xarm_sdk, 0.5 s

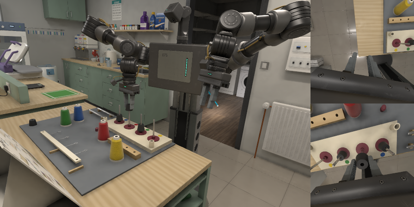R 398 -113 149, 0 0 -100, -20 -98 0, 34. L 472 310 266, 19 -10 -98, -48 -88 0, 30. Base. Camera 1160 506 476, -82 -49 -30, -53 85 4
right.set_servo_cartesian([398.2, -113.0, 148.7, 179.9, 0.1, -11.3])
right.set_gripper_position(264)
left.set_servo_cartesian([472.0, 309.5, 266.0, -179.9, -12.2, -28.6])
left.set_gripper_position(231)
base.move(0.0, 0.0, 0.0)

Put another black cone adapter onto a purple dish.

right.set_servo_cartesian([397.4, -112.3, 80.0, 179.9, 0.1, -11.3])
right.set_gripper_position(0)
left.set_servo_cartesian([472.2, 310.0, 265.7, -179.9, -12.2, -28.7])
base.move(0.2, 0.0, 0.0)
